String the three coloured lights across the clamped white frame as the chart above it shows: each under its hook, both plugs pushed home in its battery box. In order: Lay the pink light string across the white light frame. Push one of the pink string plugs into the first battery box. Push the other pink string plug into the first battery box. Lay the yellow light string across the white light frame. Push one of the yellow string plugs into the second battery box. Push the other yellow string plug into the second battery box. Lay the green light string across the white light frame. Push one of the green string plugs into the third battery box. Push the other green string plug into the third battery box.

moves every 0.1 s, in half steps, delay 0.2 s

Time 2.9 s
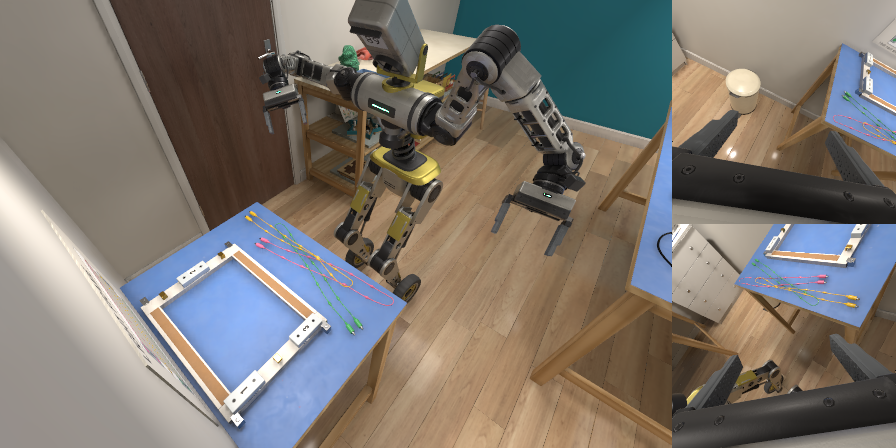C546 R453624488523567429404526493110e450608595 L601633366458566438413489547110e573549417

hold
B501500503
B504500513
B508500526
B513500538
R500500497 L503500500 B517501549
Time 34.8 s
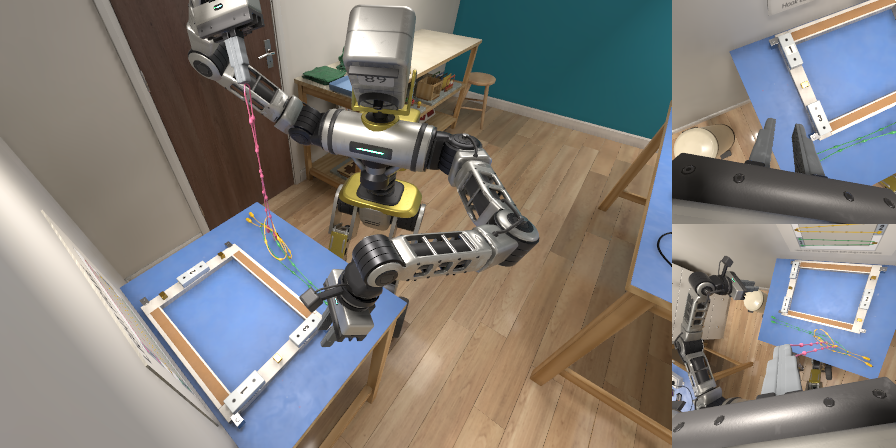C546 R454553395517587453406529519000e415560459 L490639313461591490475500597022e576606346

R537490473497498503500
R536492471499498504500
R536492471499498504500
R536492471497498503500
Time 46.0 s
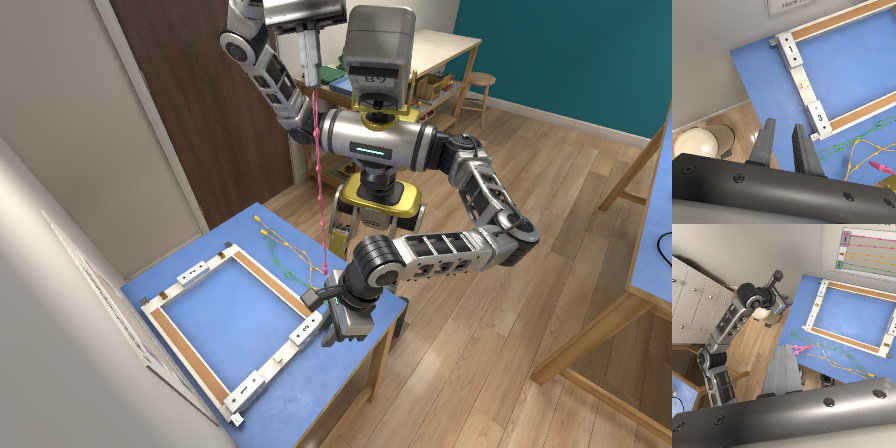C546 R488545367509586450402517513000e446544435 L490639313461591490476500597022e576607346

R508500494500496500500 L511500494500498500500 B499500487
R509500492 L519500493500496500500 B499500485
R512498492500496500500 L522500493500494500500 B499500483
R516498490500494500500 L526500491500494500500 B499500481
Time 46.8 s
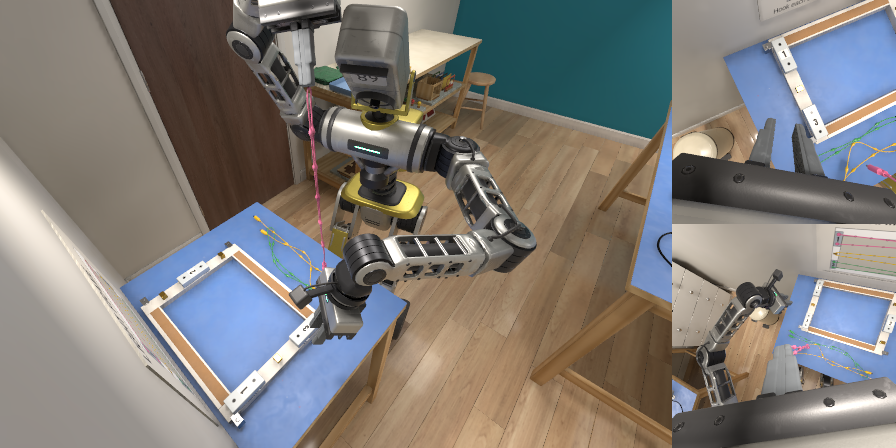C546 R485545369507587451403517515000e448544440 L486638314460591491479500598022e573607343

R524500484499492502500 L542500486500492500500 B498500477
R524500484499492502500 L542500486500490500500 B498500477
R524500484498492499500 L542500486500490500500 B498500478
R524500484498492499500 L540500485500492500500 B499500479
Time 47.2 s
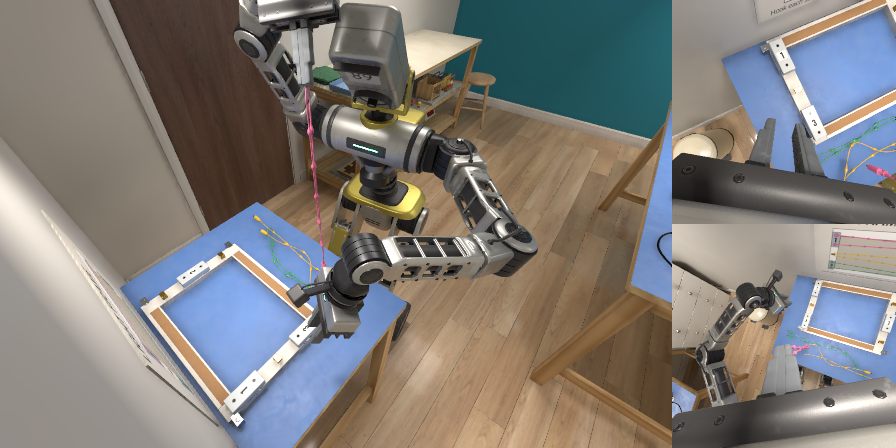C546 R485545369506587450403516516000e452544442 L485638314460591491479500598022e573607341

R523500486500492500500 L540500485501492498500 B499500480
R523500486500492500500 L539500486501492498500 B499500482
R523500486500492500500 L537500488500492500500 B499500484
R522500487500492500500 L535500488500492500500 B499500487
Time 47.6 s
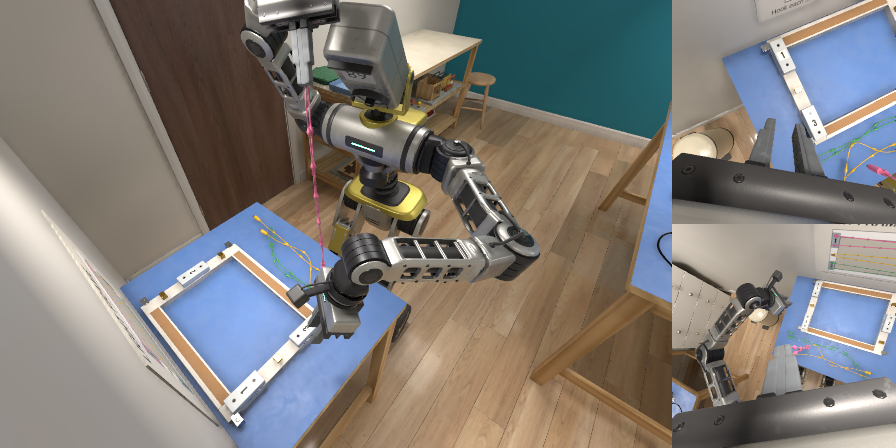C546 R484545369507586450403517516000e455545444 L485639314461591491479500598022e573608339

R518500489500494500500 L530500489500494500500 B499500489
R515500492500494500500 L526500491500496500500 B499500491
R514500493 L521500494500496500500 B499500494
R511500494500496500500 L518500495500496500500
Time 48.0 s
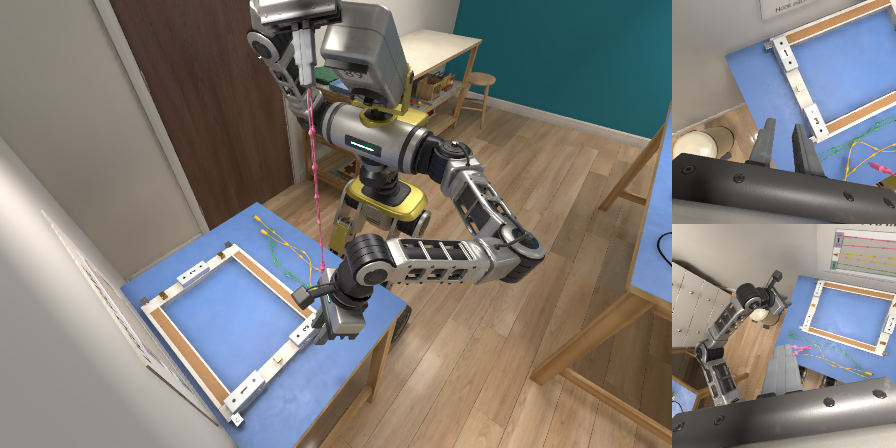C546 R486545368507586450403517515000e458545444 L487638313460591491477500597022e575608338

R510500495 L515500495
R507500498500498500500 L511500496500498500500
R504500498
L503500500
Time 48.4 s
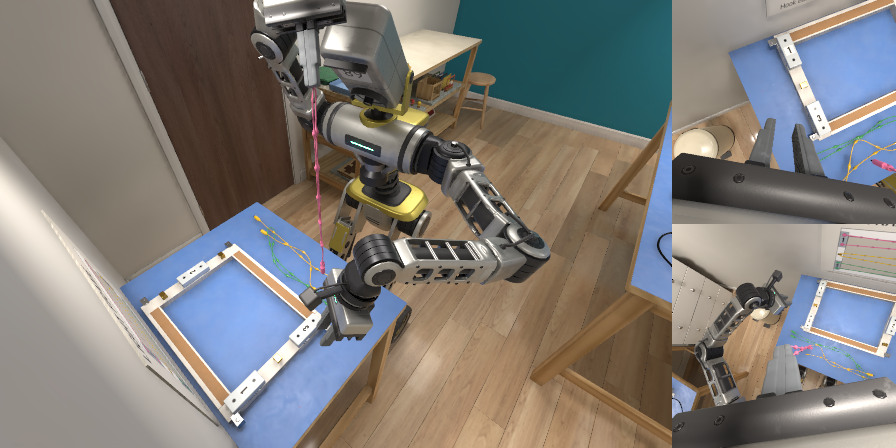C546 R488545368508587451402517513000e460545444 L490638313460591490476500597022e578608339

hold
hold
R500502503 L500500500
R499506504
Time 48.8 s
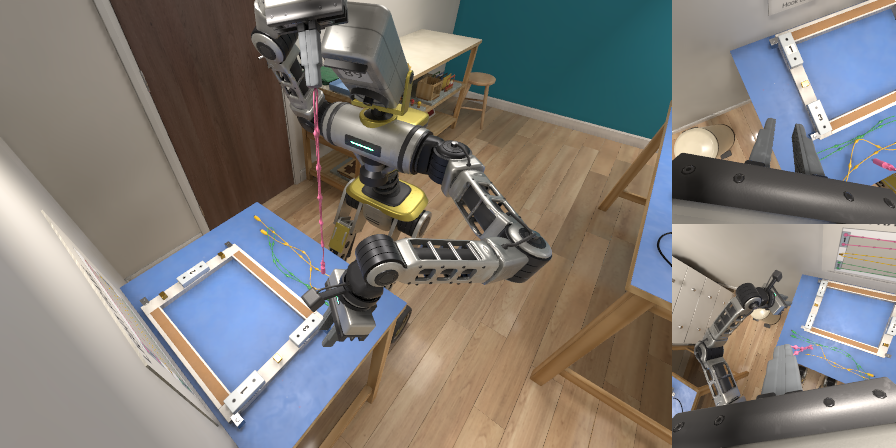C546 R488545368508586450402517513000e461545444 L491638313461591490476500597022e579609339

R499512507500498500500
R501516508499496502500
R499518510
R499520513502498501500
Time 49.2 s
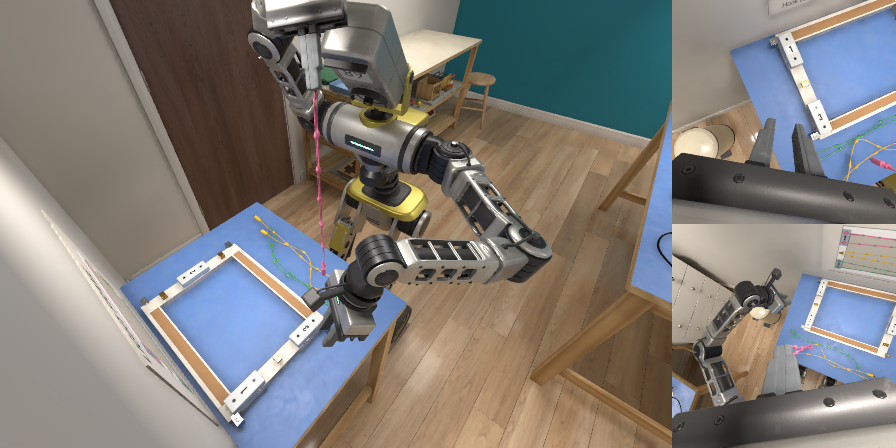C546 R488547369509586450402517512000e458545445 L491638313461591490476500597022e579609339

R499520513502496501500
R499520510
R498520511499498502500
R499520513500498503500
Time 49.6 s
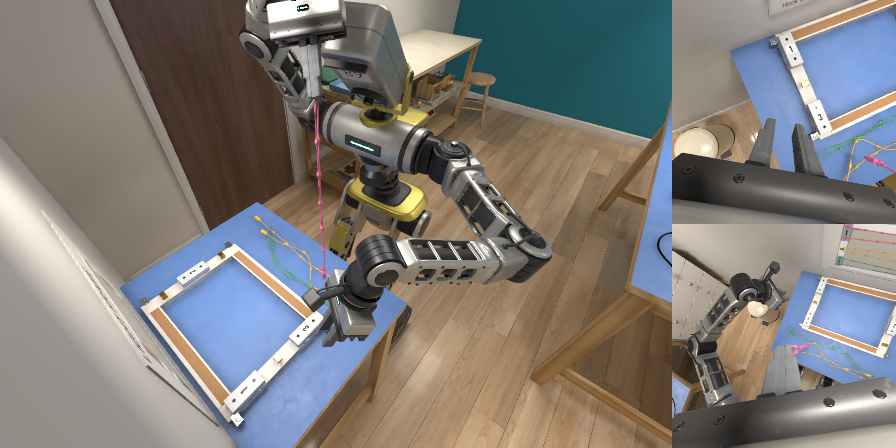C546 R488551371509586451402515509000e453546447 L491638313461591490476500597022e579609339

R499518513502496501500
R501520511502496501500
R498524511
R498528511500498500500
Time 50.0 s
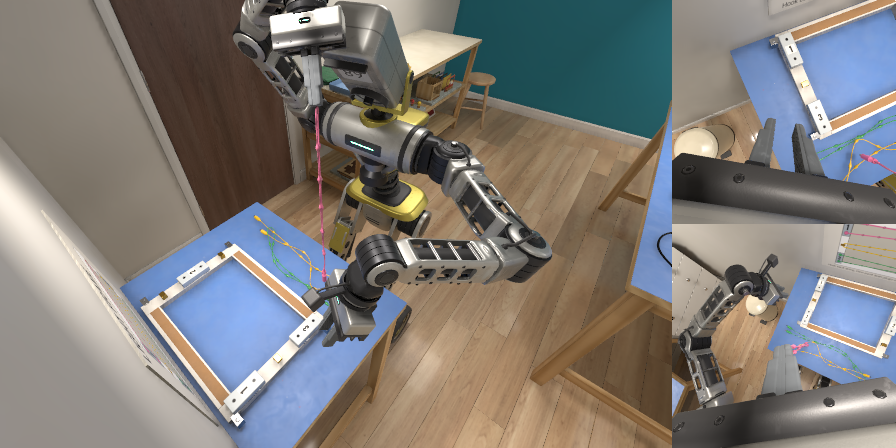C546 R488555374509587451401514508000e448547450 L491638313461591490476500597022e579609339

R492540512499498502500
R487554512
R474560517
R460560521
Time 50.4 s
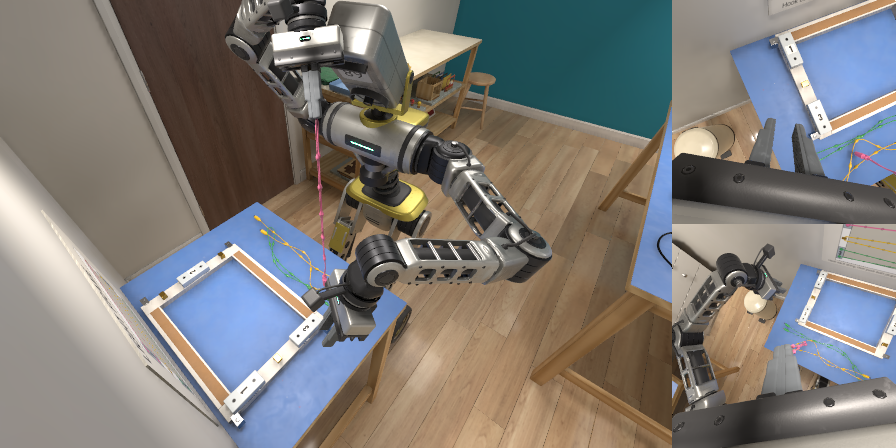C546 R487563376508586450401513506000e443548453 L491638313461591490476500597022e579609339

R444552525500500503500
R428544527499502504500
R411536526497502503500e445534553
R395532523497502503500
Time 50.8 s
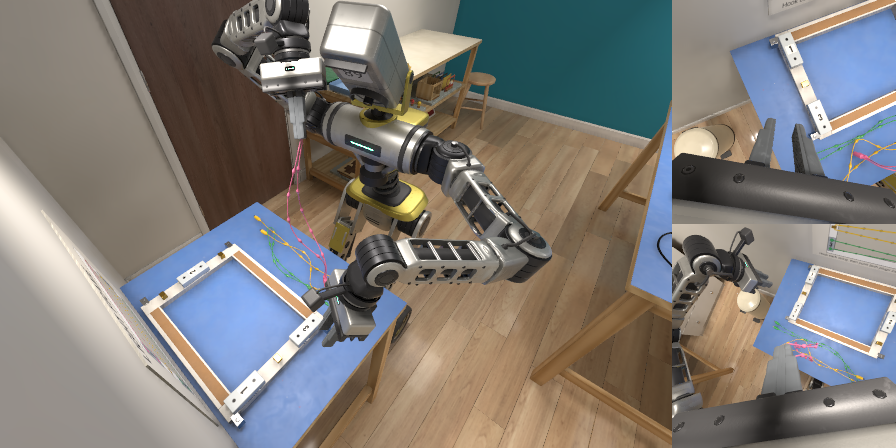C546 R477575381507586450401512506000e432554459 L491638313461591490476500597022e579609339

R384534518497504503500
R379538511499504504500
R378546500498502506500
R380552491498502506500
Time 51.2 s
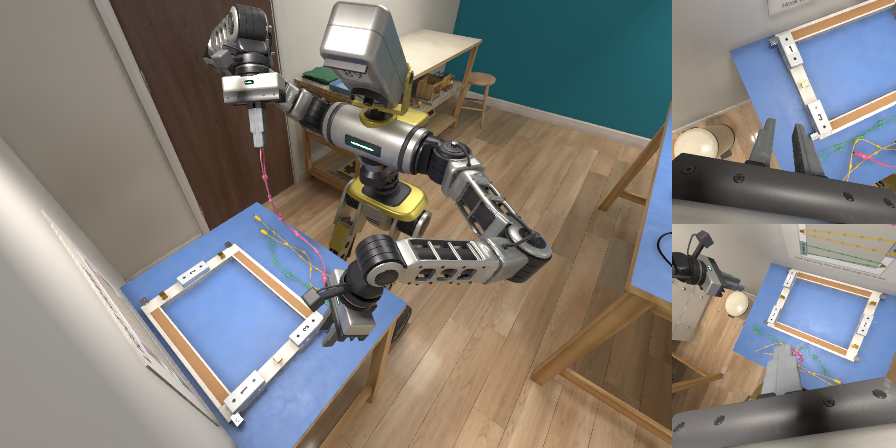C546 R454582385504585448401510508000e420563470 L491638313461591490476500597022e579609339

R383558488499504504500e471546527
R386560485497504503500e476542521
R390566480496502505500
R394572476496502505500
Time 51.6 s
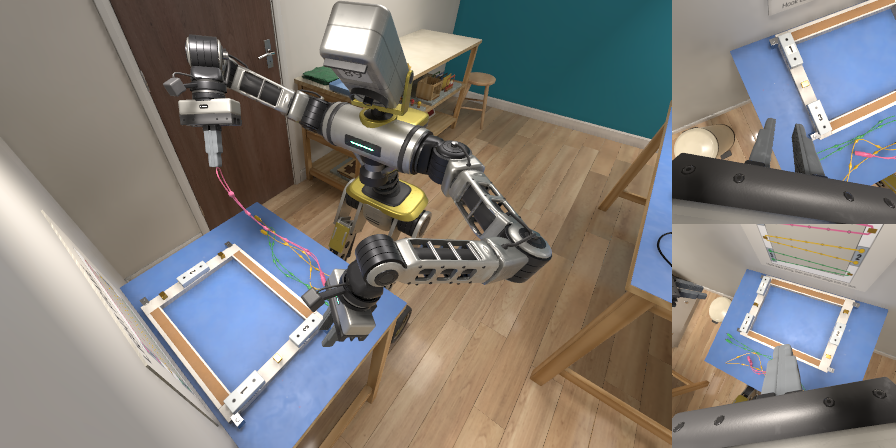C546 R428594384500584446401507510000e411574477 L491638313461591490476500597022e579608339

R400578471497504503500
R406584468497504503500
R410588466497502503500
R413590466499502504500
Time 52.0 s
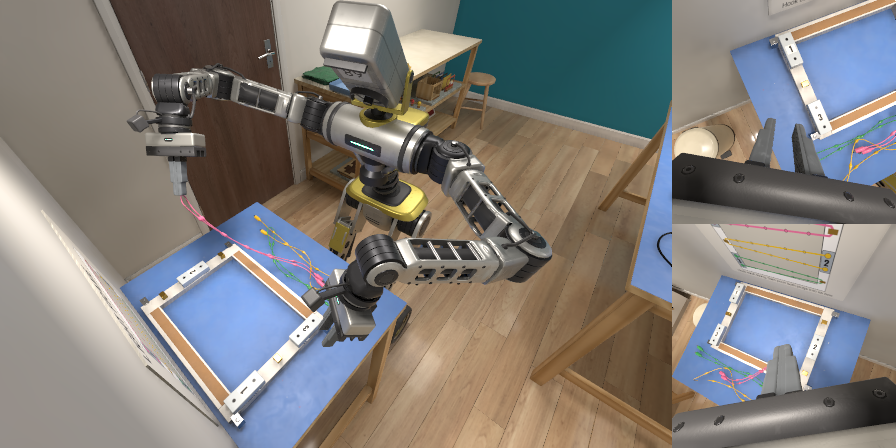C546 R406610378498583445401505512000e407584478 L491638313461591490476500597022e579608339

R420594464498502506500
R425598464496502505500e495536466
R431598463
R434596463497502503500
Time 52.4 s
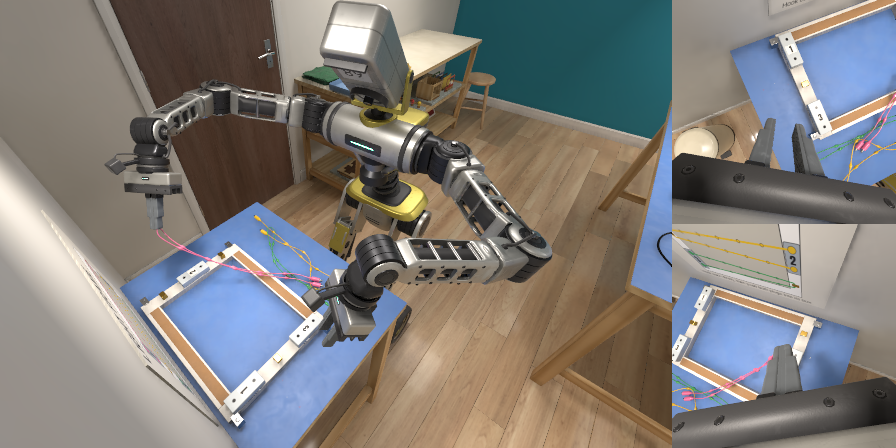C546 R387630371495582444401502513000e405592473 L491638313461591490476500597022e579608339

R441592461497504503500
R445584463
R454576468496502502500
R464572474
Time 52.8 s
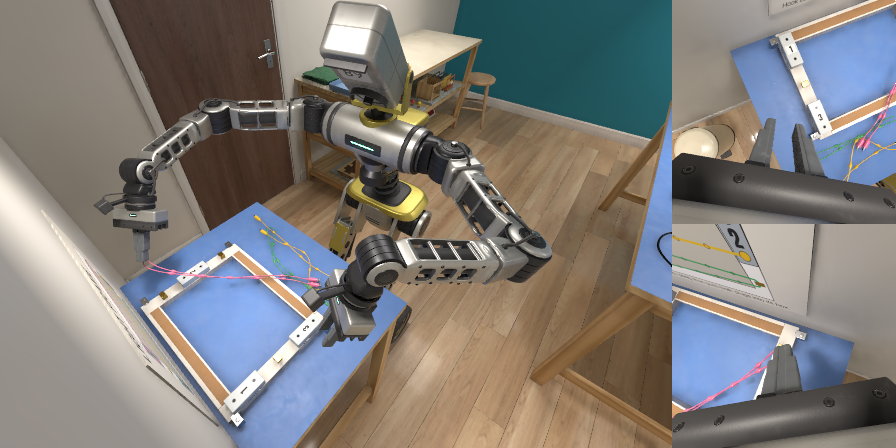C546 R373651364493582443401501514000e405602463 L491638313461591490476500597022e579608339

R476566482
R485556490
R491542495
R494526498
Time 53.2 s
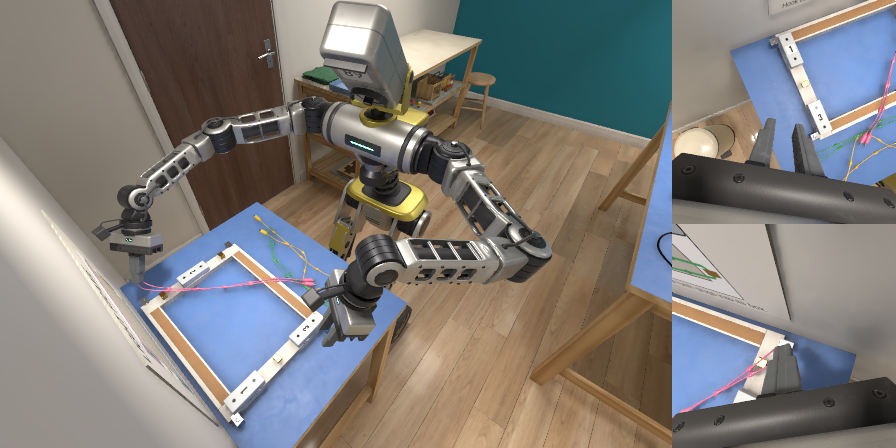C546 R366666359492581442401501515000e408612453 L491638313461591490476500597022e579608339

R498512499
hold
hold
hold
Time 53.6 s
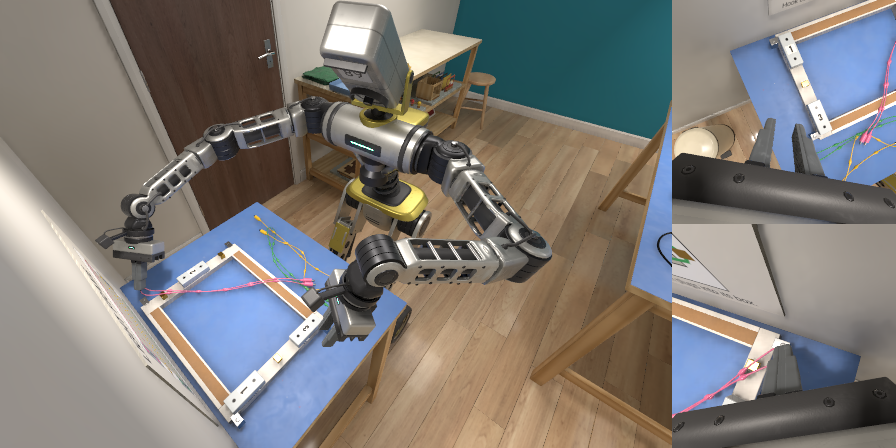C546 R365671359492581442401501515000e409616450 L491638313461591490476500597022e579608339

R500500500
hold
hold
hold
